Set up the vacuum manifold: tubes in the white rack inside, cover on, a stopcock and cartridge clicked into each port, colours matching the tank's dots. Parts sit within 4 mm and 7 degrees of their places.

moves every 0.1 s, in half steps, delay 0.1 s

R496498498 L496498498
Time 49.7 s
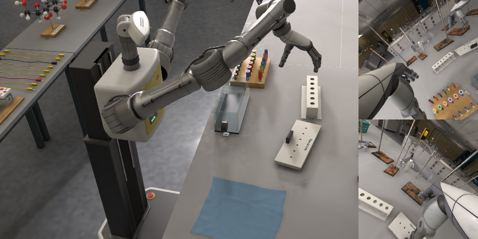C538 R588728609500600500595500470104t509490633i525612635m507613635r489613631e506691552 L553712721500600500405500530104t509510633i525388635m507387635r489387631e479721769

B499503505
B495510518
B490519536
B485526551
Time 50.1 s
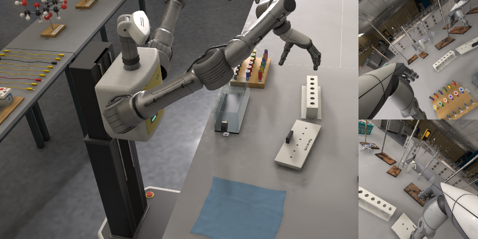C538 R589728621500600501597501475104t509490633i525612635m507613635r489613631e510691561 L547711730499600501403499525104t509510633i525388635m507387635r489387631e471721776

B482532561
B480534566
B481533564
B484529556
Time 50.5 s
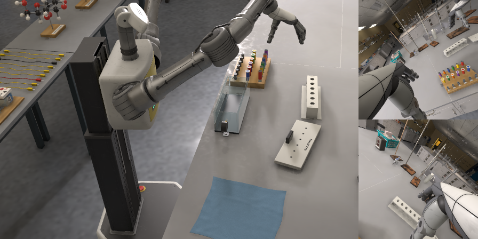C538 R582728670500600499600500493104t509490633i525612635m507613635r489613631e516691594 L521712770500600499400500507104t509510633i525388635m507387635r489387631e438721798

B488522543
B493513526
hold
hold
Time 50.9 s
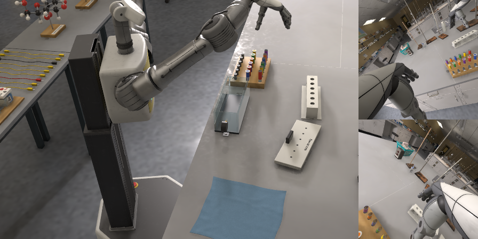C538 R576728691500600499600500502104t509490633i525612635m507613635r489613631e518691608 L507712785500600499400500498104t509510633i525388635m507387635r489387631e423721806

hold
hold
hold
hold
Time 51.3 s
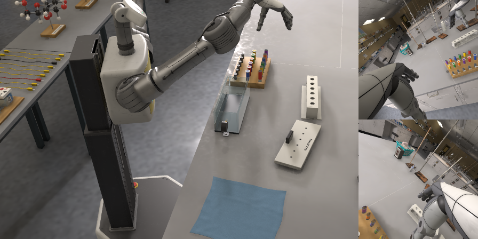C538 R577728689500600500600500502104t509490633i525612635m507613635r489613631e518691609 L508712784500600500400500498104t509510633i525388635m507387635r489387631e423721806

hold
hold
hold
hold
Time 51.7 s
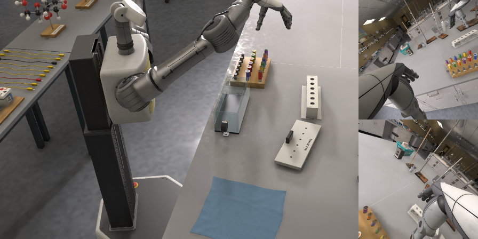C538 R577728689500600500600500502104t509490633i525612635m507613635r489613631e518691609 L508712783500600500400500498104t509510633i525388635m507387635r489387631e423721806

R492498479
R487496455
R484496426
R481496407
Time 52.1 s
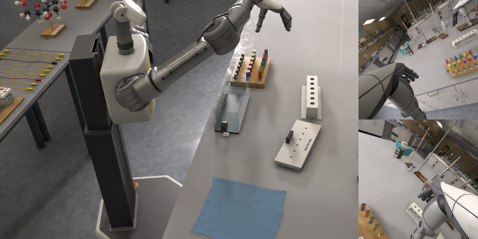C538 R575728681500600500600500502104t509490633i525612635m507613635r489613631e518690599 L508712784500600500400500498104t509510633i525388635m507387635r489387631e423721806

R478496399
R478496399
R477496401
R475496400
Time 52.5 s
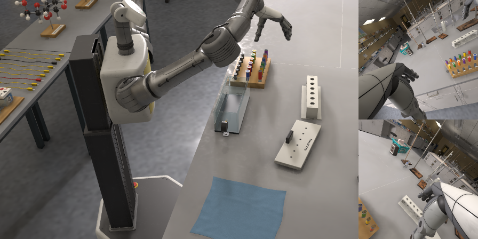C538 R572727663501600500600499502104t509490633i525612635m507613635r489613631e516689583 L508712783500600500400500498104t509510633i525388635m507387635r489387631e423721806

R476496398
R477496397
R479496397
R478496399
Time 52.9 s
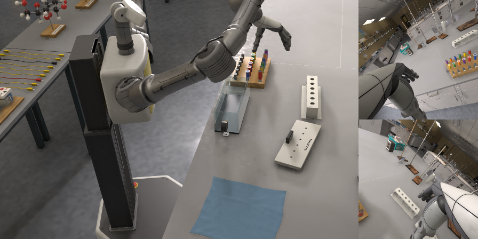C538 R567727639501600500600499502104t509490633i525612635m507613635r489613631e509691558 L508712783500600500400500498104t509510633i525388635m507387635r489387631e423721806

R478496399
R478496399
R478496399
R478496399e445512431
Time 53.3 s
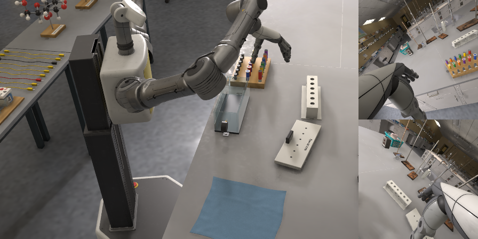C538 R563726618500600500600500502104t509490633i525612635m507613635r489613631e499695540 L508712784500600500400500498104t509510633i525388635m507387635r489387631e423721806

R478496399
R476494398
R476496398
R478498399
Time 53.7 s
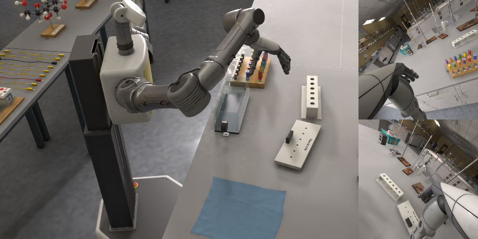C538 R558726597500600500600500502104t509490633i525612635m507613635r489613631e485698526 L508712784500600500400500498104t509510633i525388635m507387635r489387631e423721806

R478498399
R478496399
R478496399
R478496399
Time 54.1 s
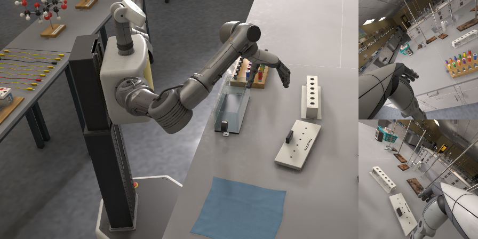C538 R554726575500600500600500502104t509490633i525612635m507613635r489613631e471704515 L508712783500600500400500498104t509510633i525388635m507387635r489387631e423721806

R477496401
R479498402e437512475
R480498400
R477496401
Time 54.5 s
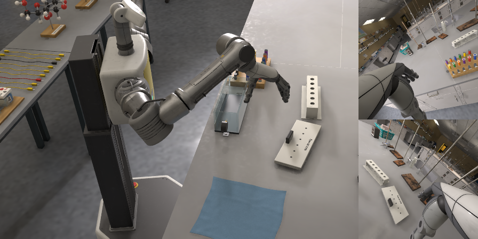C538 R550725554500600500600500502104t509490633i525612635m507613635r489613631e457707509 L508712783500600500400500498104t509510633i525388635m507387635r489387631e423721806

R476496403
R479496408
R484496426
R487498449
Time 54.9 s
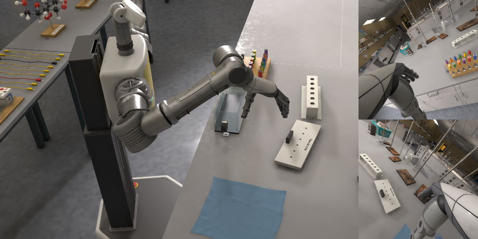C538 R546725537500600500600500502104t509490633i525612635m507613635r489613631e449709507 L508712783500600500400500498104t509510633i525388635m507387635r489387631e423721806

R493498475
R497498492
hold
hold
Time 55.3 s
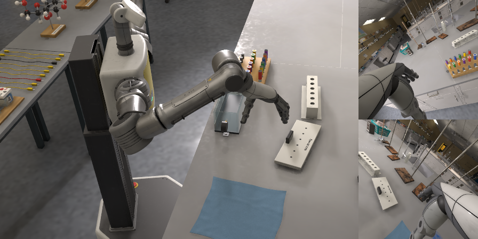C538 R545725532500600500600500502104t509490633i525612635m507613635r489613631e446710506 L508712783500600500400500498104t509510633i525388635m507387635r489387631e423721806

hold
hold
R496498500
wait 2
R497498501
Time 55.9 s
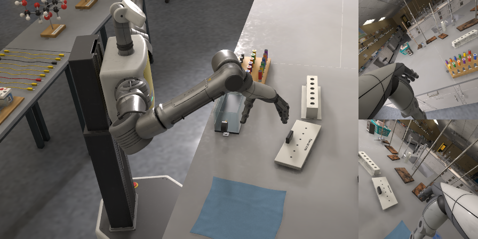C538 R545724532500600500600500502104t509490633i525612635m507613635r489613631e446710506 L508712783500600500400500498104t509510633i525388635m507387635r489387631e423721806

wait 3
L498500499
L502502501498500499500
L504506502
L505508504496498498500
L509510504496498498500e507510503
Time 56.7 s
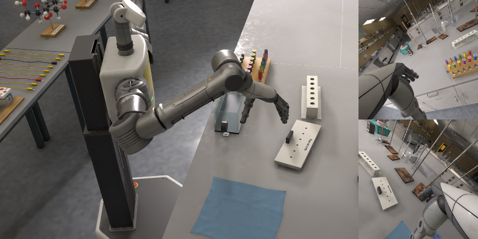C538 R545724532500600500600500502104t509490633i525612635m507613635r489613631e446710506 L509712783500600499400500498104t509510633i525388635m507387635r489387631e423722806

L512512503494500498500e511514505
L514516502494500498500e511516505
L518520503494498499500e509516504
L521522502492498499500e509516504
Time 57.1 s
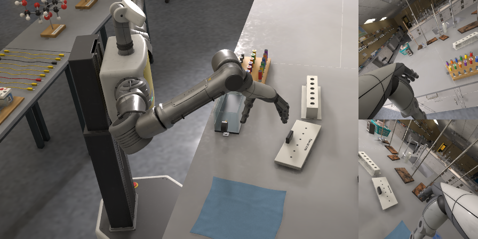C538 R545724532500600500600500502104t509490633i525612635m507613635r489613631e446710506 L512715784501600495400501498104t509510633i525388635m507387635r489387631e424724807

L524522499492500499500e511518505
L529526499490500498500e517522505
L534528497490500498500e522524505
L536530492490502498500e526524505
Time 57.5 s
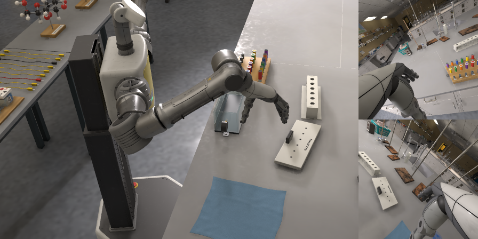C538 R545724532500600500600500502104t509490633i525612635m507613635r489613631e446710506 L518721784502599488400501497104t509510633i525388635m507387635r489387631e428729808

L540532487490502498500e526526505
L545534482490502498500e533524503
L547534477490504498500e536522502
L549532471490506498500e539522501
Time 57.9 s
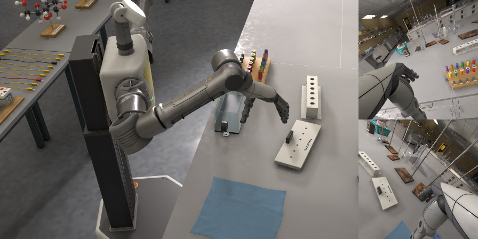C538 R545724532500600500600500502104t509490633i525612635m507613635r489613631e446710506 L528729780502598481400502499104t509510633i525388635m507387635r489387631e435734809

L553532464490506498500e544518499
L555532458490506498500e549516497
L555530452492508499500e550510495
L556526446494508499500e555508493
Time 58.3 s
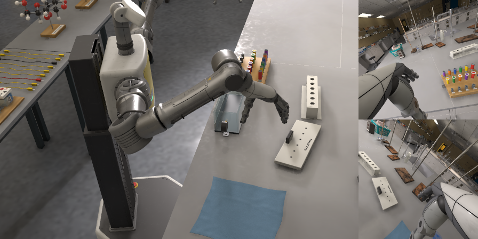C538 R545724532500600500600500502104t509490633i525612635m507613635r489613631e446710506 L540736772501597474400502503104t509510633i525388635m507387635r489387631e445736808

L557524439494508499500e559502490
L555524432494510498500e562500487
L552520429496510498500e558494486
L549516427498510499500e557484483
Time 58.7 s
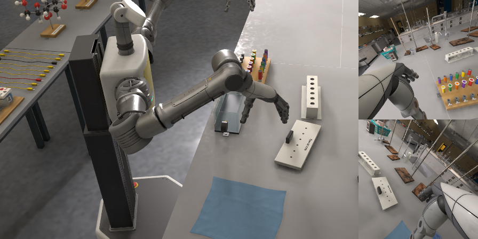C538 R545724532500600500600500502104t509490633i525612635m507613635r489613631e446710506 L552741759498596471401501511104t509510633i525388635m507387635r489387631e458736806

L544514428501510498500e556478481
L540512428503510497500e553474479
L537510429503510497500e549468477
L534508432505510498500e550468476
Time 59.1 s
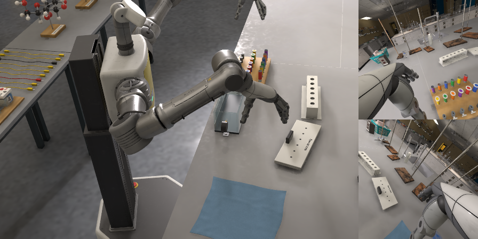C538 R545725532500600500600500502104t509490633i525612635m507613635r489613631e446710506 L562745743496596473402501518104t509510633i525388635m507387635r489387631e469730802

L528506436507508499500e543462475
L523506442507508499500e537458475
L519502450508506497500e531456474
L517502455511506496500e529454473
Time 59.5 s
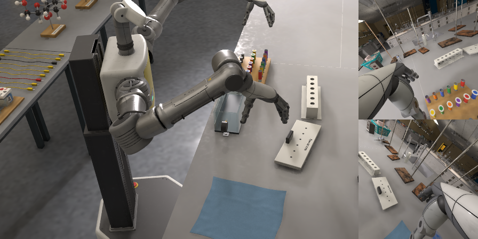C538 R545725532500600500600500502104t509490633i525612635m507613635r489613631e446710506 L568747730494598479403499525104t509510633i525388635m507387635r489387631e477721796

L514500462511504496500e524454473
L512498468510504498500e517452475
L508498475510502498500e515456476
L508496482511502496500e512460477
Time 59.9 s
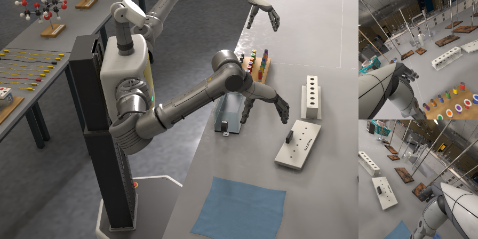C538 R545725532500600500600500502104t509490633i525612635m507613635r489613631e445710506 L572747722495599487404499528104t509510633i525388635m507387635r489387631e481711791

L506496487511502496500e507462479
L504494491508500497500e504462480
L502492494508500497500e503466482
L503492499508500497500e503470484
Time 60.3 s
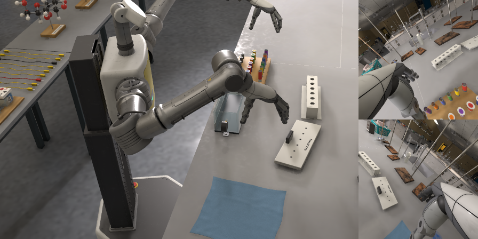C538 R545725532500600500600500502104t509490633i525612635m507613635r489613631e446710506 L573747720497600493404499528104t509510633i525388635m507387635r489387631e481705788

L502494501508500497500e502474486
L502494501506498496500e501478487
hold
L499496502503500499500e501488492
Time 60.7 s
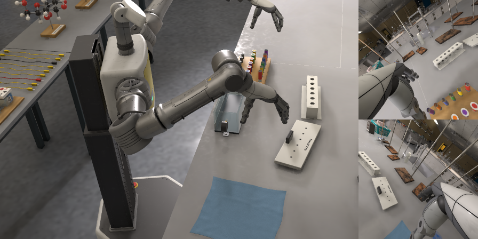C538 R545725532500600500600500502104t509490633i525612635m507613635r489613631e445710506 L575745720500600499404500528104t509510633i525388635m507387635r489387631e481698785

L498496504503500499500e501488492
hold
hold
hold
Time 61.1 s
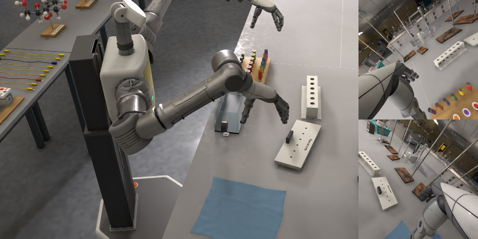C538 R545725532500600500600500502104t509490633i525612635m507613635r489613631e445710506 L575745720500600500404500528104t509510633i525388635m507387635r489387631e480697784

hold
hold
L497498503
L496498505
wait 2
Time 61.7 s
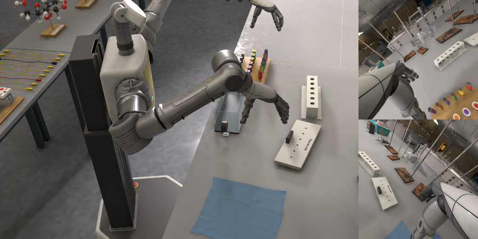C538 R545725532500600500600500502104t509490633i525612635m507613635r489613631e445710506 L574745720500600500404500528104t509510633i525388635m507387635r489387631e480697784

L497498501
hold
Li499500500m500505500r500501500
Li496500500m499530495r499519501
Li493500500m499557473r499551488
Li493500500m500556454r500566456
Lm501533452r501548446
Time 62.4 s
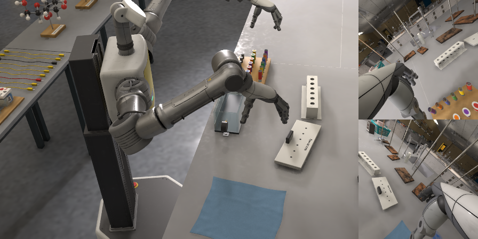C538 R545725532500600500600500502104t509490633i525612635m507613635r489613631e445710506 L574745720500600500404500528084t509510633i520388635m506433621r488424627e480697784

Lm500511471r502519457
Lm501502489r501503482
Lm500501497r501501493
Lr500499495
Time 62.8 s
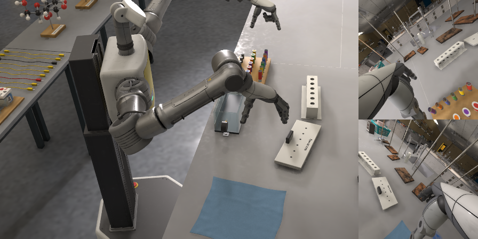C538 R545725532500600500600500502104t509490633i525612635m507613635r489613631e445710506 L574745720500600500404500528074t509510633i517388634m506453582r489457576e480697784

hold
Lr500499498
hold
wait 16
L497518501t500497501i499506502
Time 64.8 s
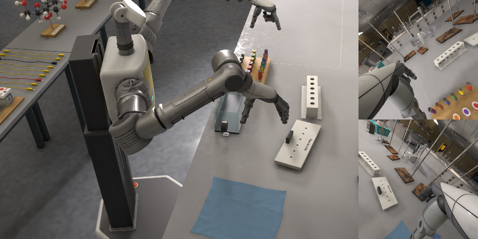C538 R545725532500600500600500502104t509490633i525612635m507613635r489613631e445710506 L574745720500600500404500528074t509510633i517388634m506453581r489456571e480697784

L497538501t501493501i499510502
L497552503t502490501i500512501
L497556503t502489500i500511500
L497558501t501491499i500508499
